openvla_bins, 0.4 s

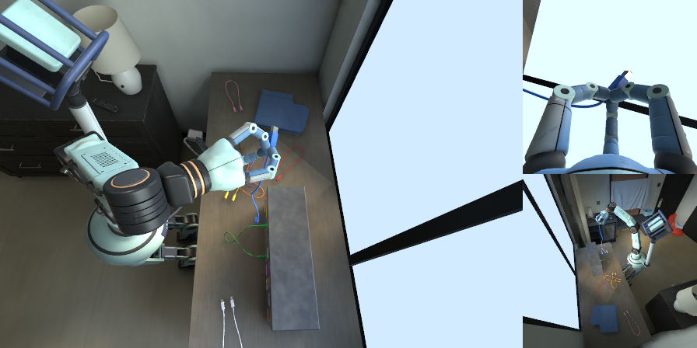R 18 -50 496, 77 -35 54, 49 -21 -84, 1, tips 0 -8 133, 7 4 128, -6 7 134. Base. Camera 1208, 5 -45 -89

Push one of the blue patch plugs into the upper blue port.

192 83 149 155 131 123 0 128 128 128 128 128 128 128 128 128 128 128 128
